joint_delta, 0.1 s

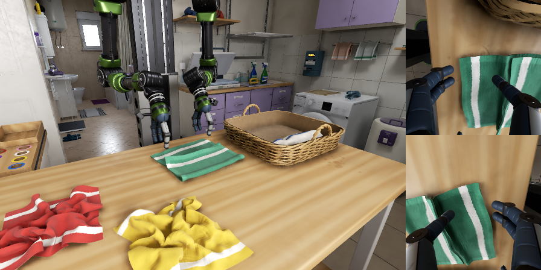R joints -16 -23 120 -12 -57 -163, 382 -154 943, 2 0 -100, -100 -2 -2, 68, tips 0 -43 146, 12 41 146, -12 43 147. L joints -42 -19 117 -31 -69 -131, 349 52 944, 4 1 -100, 100 6 4, 69, tips 0 43 145, 12 -43 147, -12 -42 147. Torso joints 777. Base. Camera 1112 -398 1263, -80 47 -36, 51 86 0

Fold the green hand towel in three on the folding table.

R513494495511520483479t500512500i500488500m500488500 L484503492483485535479t500488500i500512500m500512500 B500500500
